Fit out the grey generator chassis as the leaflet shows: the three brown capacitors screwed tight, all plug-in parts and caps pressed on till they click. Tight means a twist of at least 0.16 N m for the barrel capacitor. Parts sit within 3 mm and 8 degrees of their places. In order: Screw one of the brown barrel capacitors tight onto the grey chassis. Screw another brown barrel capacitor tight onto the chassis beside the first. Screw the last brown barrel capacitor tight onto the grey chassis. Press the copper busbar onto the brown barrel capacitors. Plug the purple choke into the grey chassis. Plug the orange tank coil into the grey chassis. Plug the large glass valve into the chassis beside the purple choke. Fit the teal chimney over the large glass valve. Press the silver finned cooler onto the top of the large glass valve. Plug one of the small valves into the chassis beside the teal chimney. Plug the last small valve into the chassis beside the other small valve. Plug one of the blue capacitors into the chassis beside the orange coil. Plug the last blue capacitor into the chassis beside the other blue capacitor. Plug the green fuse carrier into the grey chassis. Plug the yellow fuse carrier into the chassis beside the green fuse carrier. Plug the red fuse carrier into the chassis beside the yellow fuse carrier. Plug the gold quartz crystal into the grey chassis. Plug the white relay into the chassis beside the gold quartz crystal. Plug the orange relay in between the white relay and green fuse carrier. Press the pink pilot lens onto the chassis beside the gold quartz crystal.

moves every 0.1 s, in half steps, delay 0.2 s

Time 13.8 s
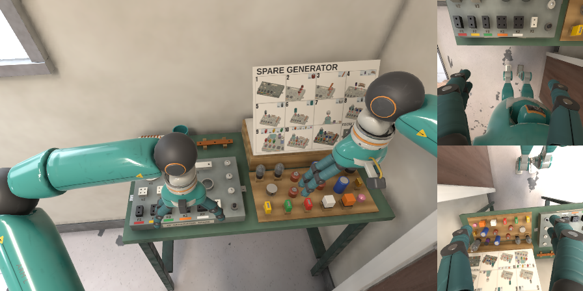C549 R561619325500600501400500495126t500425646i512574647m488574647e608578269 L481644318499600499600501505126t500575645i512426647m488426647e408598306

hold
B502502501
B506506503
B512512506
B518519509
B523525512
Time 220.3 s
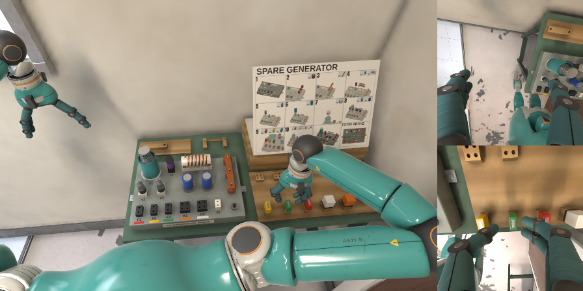C549 R552681352499600501600501508037t500472645i512527647m488526647e590610289 L386628377500600499598500519126t500575645i512426647m488426647e348598320

hold
hold
R500500502
R500500508 B497502499
R502500514 B494503499
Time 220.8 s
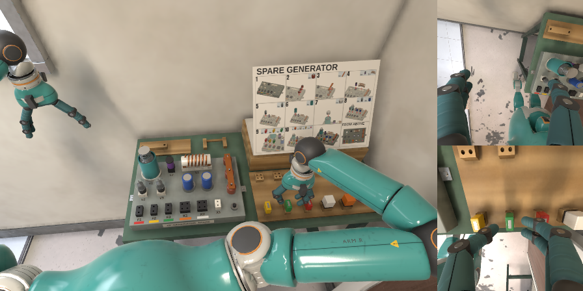C549 R553682352499600501600501509037t500472645i512527647m488526647e590610288 L386628377500600499598500519126t500575645i512426647m488426647e348598320

R504500518 B492505499
R504500522500498500500 B490506498
R504500526 B489507498
R506500528 B488507498
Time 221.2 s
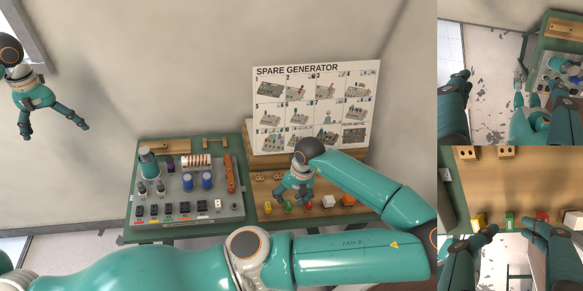C549 R553682352499600501600501509037t500472645i512527647m488526647e590610288 L385628374500600499598500518126t500575645i512426647m488426647e347598317

R506500528 B488507498
R506500526 B489506498
R504500522 B491505498
R504500516500498498500 B494504499
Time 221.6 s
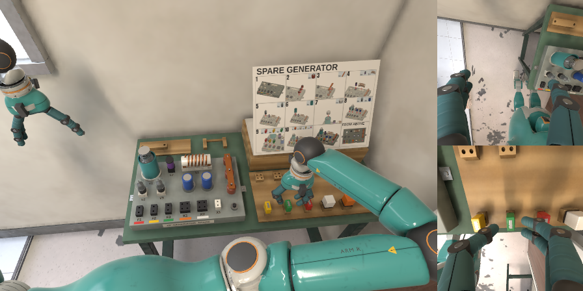C549 R553682352499600501600501509037t500472645i512527647m488526647e589611288 L384628370500600499598500518126t500575645i512426647m488426647e345598313

R502500510 B496502499
R500502506500500500500
R502502502
hold
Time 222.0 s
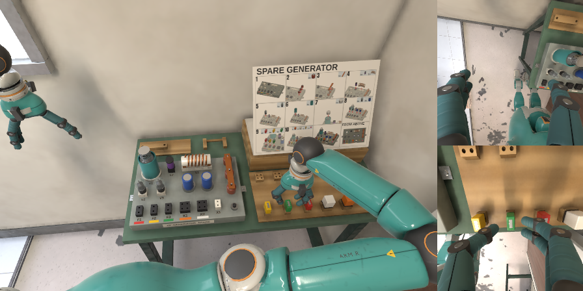C549 R553682352500600501600500509037t500472645i512527647m488526647e588612287 L384628367500600499598500518126t500575645i512426647m488426647e344598310

hold
hold
hold
hold
